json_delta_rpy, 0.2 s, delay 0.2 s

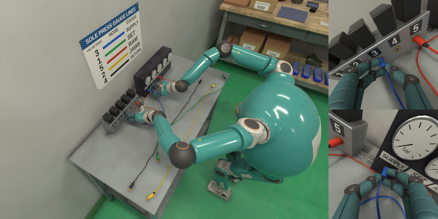R 680 132 46, 82 13 -55, 43 -78 45, 3, tips 0 -12 145, 12 15 146, -12 3 144. L 656 361 49, 83 4 -55, -25 -86 -45, 4, tips 0 12 148, 12 -14 146, -12 -3 144. Base. Camera 120 792 945, 36 -51 -78, -81 -58 1

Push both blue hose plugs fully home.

{"right": {"position": {"x": 1.4, "y": -0.5, "z": 0.5}, "grip": 0.00}, "left": {"grip": 0.00}}
